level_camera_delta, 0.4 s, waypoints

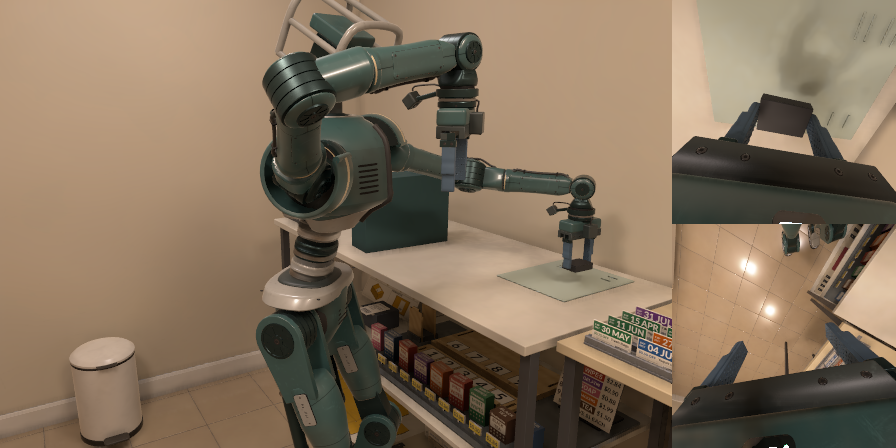R 202 165 963, 0 100 0, 36 0 93, 110. L 656 492 1478, 1 100 -1, 90 -1 43, 64. Base. Camera 562, 0 24 97, 100 2 0

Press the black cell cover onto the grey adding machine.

R500500500 L434374572499465500489 B500500500
